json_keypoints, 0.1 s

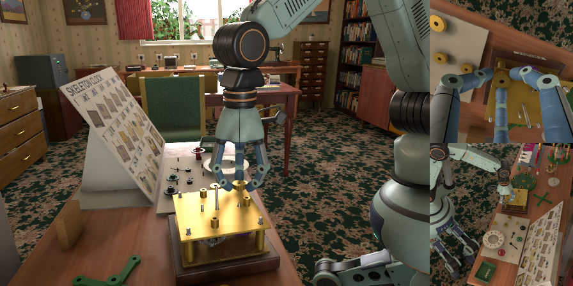R 335 302 94, 0 1 -100, -25 97 1, 29, tips 0 -23 147, 20 11 147, -20 11 147. Base. Camera 200 816 360, 32 -89 -33, -94 -33 -2
{"arm": {"points": [335.0, 301.0, 214.3, 341.1, 277.9, 94.1, 328.8, 325.8, 94.5], "thumb": [0.0, -22.7, 146.6], "index": [19.6, 11.3, 147.0], "middle": [-19.8, 11.5, 146.7]}, "base": [0.0, 0.0, 0.000]}

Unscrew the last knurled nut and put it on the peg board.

{"arm": {"points": [335.5, 301.4, 214.0, 329.1, 277.6, 93.9, 340.9, 326.3, 94.1], "thumb": [0.0, -22.8, 146.6], "index": [19.7, 11.3, 146.9], "middle": [-19.9, 11.6, 146.6]}}
